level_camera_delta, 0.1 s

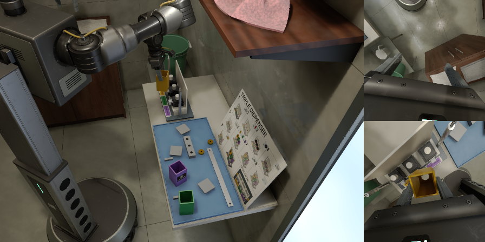R -90 889 1180, 17 99 -3, -17 0 -99, 55. L -591 681 1483, 0 100 0, -88 0 47, 110. Camera 1941, 1 72 69, 100 -1 0

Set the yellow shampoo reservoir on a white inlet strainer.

R500493547501480500489 L500500500500500500500
